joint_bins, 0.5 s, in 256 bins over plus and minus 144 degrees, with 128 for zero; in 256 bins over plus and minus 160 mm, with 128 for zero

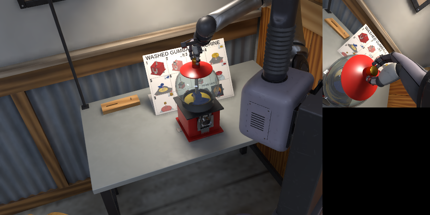R joints 154 41 45 127 -88 -78 105, 435 -139 1109, 0 0 -100, 83 -56 0, 33, tips 12 17 104, 21 62 105, 5 62 106, -8 34 55. Torso joints 795. Base. Camera -234 697 1715, 58 -53 -61, -73 -67 -11

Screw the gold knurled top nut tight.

128 128 128 128 128 128 129 70 128 133 128 128 124 128 129 123 128 128 128 128 128 128 128 128
